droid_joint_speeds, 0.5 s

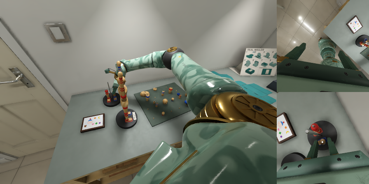R joints 100 47 -113 73 -85 54 -42, 622 -305 92, 29 29 -91, 71 -70 0, 30. L joints 144 43 -110 108 162 -114 97, 418 200 380, 0 0 -100, 0 -100 0, 110. Torso joints 309. Base. Head -46 42. Camera 136 -60 551, 52 -53 -67, -72 -70 0

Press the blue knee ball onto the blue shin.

[0.32, 0.44, -0.22, 0.48, -0.20, 0.02, 0.38, 0.72, 0.00, 0.00, 0.00, 0.00, 0.00, 0.00, 0.00, 0.00, -0.001, 0.000, 0.000, 0.000, 0.00, 0.00]
